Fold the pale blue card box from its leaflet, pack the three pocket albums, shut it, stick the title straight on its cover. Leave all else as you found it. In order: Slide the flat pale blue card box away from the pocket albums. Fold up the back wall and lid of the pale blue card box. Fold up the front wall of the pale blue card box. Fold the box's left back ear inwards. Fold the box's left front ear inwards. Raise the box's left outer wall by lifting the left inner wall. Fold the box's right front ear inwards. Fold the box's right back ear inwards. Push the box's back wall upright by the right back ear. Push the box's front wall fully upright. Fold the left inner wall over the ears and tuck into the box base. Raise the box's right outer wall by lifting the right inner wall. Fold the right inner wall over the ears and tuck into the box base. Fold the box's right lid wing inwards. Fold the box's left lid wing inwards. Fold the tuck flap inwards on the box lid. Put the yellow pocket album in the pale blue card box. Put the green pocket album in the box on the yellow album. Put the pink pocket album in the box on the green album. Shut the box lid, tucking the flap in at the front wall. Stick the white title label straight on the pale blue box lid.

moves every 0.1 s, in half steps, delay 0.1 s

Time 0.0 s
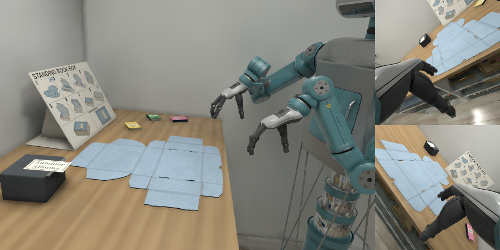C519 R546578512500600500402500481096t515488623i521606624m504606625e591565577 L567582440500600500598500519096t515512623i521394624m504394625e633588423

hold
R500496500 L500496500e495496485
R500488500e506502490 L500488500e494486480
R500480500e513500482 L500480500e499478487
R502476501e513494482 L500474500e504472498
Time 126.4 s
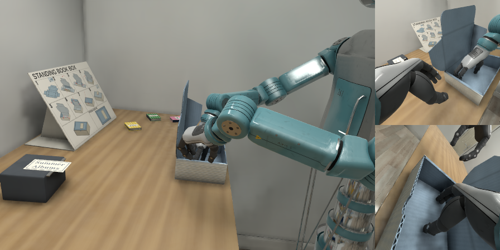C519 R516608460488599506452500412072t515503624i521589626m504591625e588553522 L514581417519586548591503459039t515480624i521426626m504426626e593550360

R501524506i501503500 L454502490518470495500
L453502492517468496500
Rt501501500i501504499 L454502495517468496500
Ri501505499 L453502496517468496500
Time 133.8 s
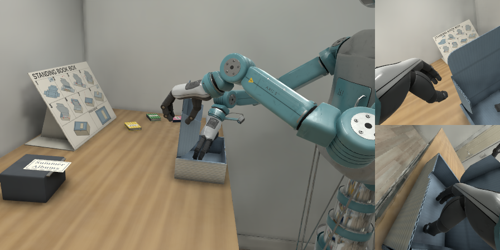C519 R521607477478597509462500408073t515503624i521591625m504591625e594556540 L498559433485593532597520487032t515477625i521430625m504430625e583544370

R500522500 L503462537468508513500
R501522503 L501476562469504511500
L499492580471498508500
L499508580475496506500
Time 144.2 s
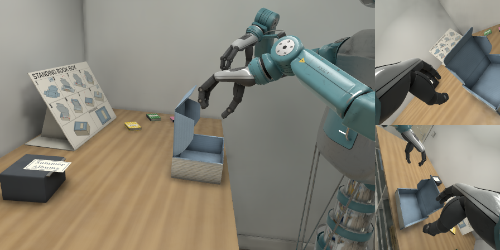C519 R544532494491599495415490449073t515503624i521590625m504591625e591534560 L521549423471595513587531462042t515482624i521424625m504425626e592534349

B514484534
B520478546
L497500501 B525473557
B528469565
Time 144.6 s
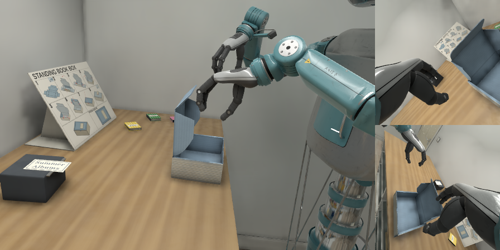C519 R534532489492599494421490439073t515503624i521590625m504591625e577534560 L519549416470595509591532472042t515482624i521424625m504425626e597534350

B530467570
B531466572
B532466572
B530468570
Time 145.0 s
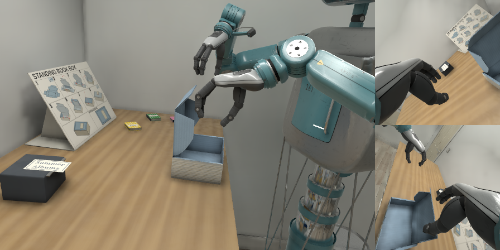C519 R517532476493599492436490424073t515503624i521590625m504591625e544534554 L518549402469595503595531492042t515482624i521424625m504425626e608534353

B527471564
B523474555
B519479544
B514485532
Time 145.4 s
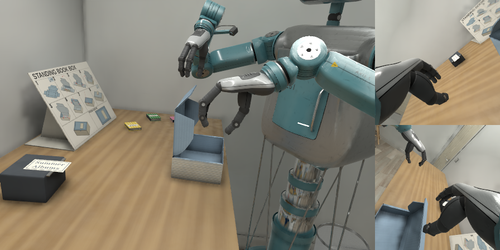C519 R504533462495599491451490413073t515503624i521590625m504591625e516534543 L519549389469595497594531510042t515482624i521424625m504425626e618534359

B508491518
hold
hold
hold
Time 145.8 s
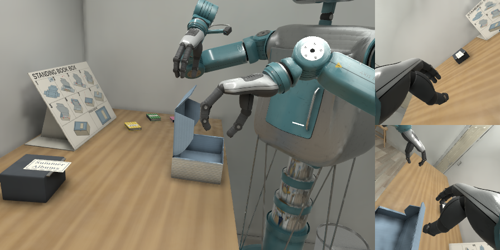C519 R502533458496599491455490411073t515503624i521590625m504591625e506534538 L520549386469595495594531514042t515482624i521424625m504425626e620534361

hold
hold
hold
hold
hold
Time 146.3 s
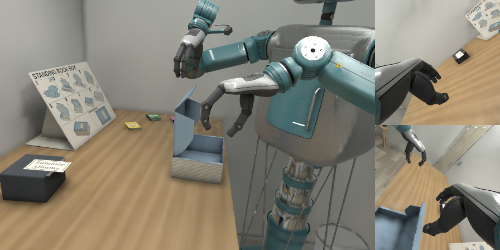C519 R502532458495599491455490411073t515503624i521590625m504591625e507535539 L520549386469595495594531514042t515482624i521424625m504425626e620534361

Re506518483
Re512530470
Re510528476
hold
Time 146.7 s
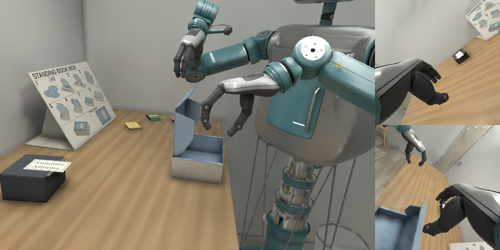C519 R502532458496599491455490411073t515503624i521590625m504591625e508538536 L520549386469595495594531514042t515482624i521424625m504425626e620534361

hold
hold
R487514520500504500500e498494537
R472528541503508499500t500498500i500503500m500503500e502498568
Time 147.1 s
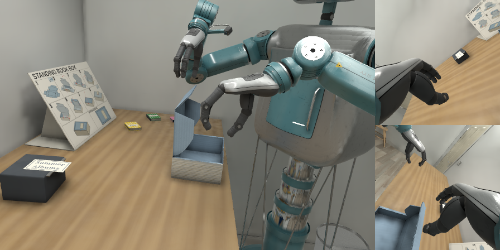C519 R502533459495599491455489411073t515503624i521590625m504591625e509539534 L520549386469595495594531514042t515482624i521424625m504425626e620534361

R460542560501512498500e513510581
R455546568501514498500
R452550572501516498500
R451550573501516498500
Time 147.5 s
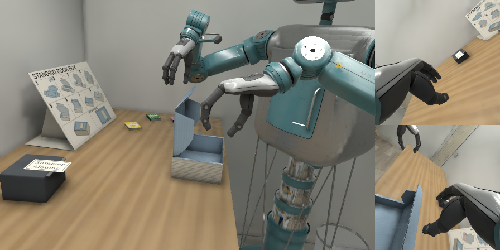C519 R493542472496600492447491416077t515501624i521593625m504593625e511541550 L520549386469595496594531514042t515482624i521424625m504425626e620534361

R451552573504514498500
R451550573504514498500e536514563
R451550573503516499500e539514558
R452550572503516499500
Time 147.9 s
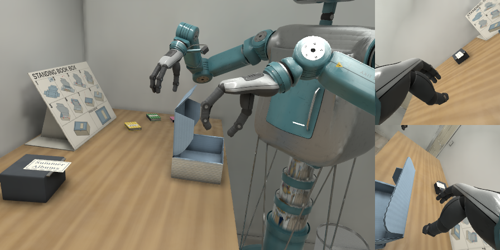C519 R483552488497600494438493422077t515501624i521593625m504593625e518544566 L520549386469595496594531514042t515482624i521424625m504425626e620534361

R451550573503516499500
R451550573501514498500
R451550573501514498500
R452550572503516499500
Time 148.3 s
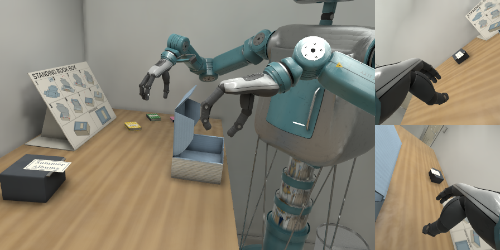C519 R473563503497600495430495429077t515501624i521593625m504593625e526544578 L520549386469595496594531514042t515482624i521424625m504425626e620534361

R452550572503516499500
R452550572503516499500
R451550573503516499500
R451552573503514499500
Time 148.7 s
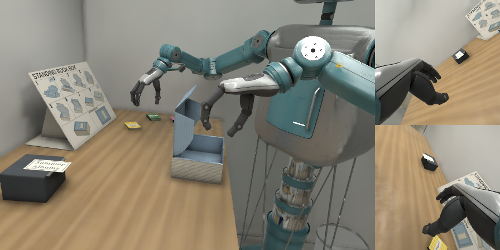C519 R463574519498600497422497438077t515501624i521593625m504593625e532543584 L520549386469595496594531514042t515482624i521424625m504425626e620534361

R450550572503514499500
R450550572503516499500
R452550572501516498500
R454550570501514498500
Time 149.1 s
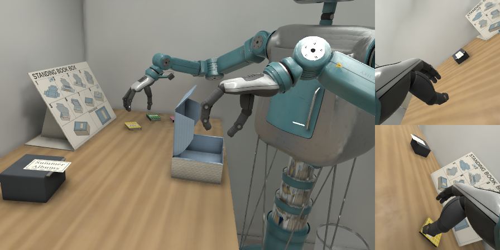C519 R452585535499600499415499447077t515501624i521593625m504593625e534543586 L520549386469595496594531514042t515482624i521424625m504425626e620534361

R459542562503512499500
R467534548503510499500
R483518527
R495508508502504501500
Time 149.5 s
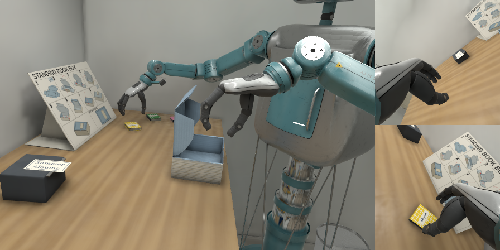C519 R445593547500600500411500454077t515501624i521593625m504593625e533545584 L520549386469595495594531514042t515482624i521424625m504425626e620534361

R500500500502502501500
hold
R500500500
hold
R500510500
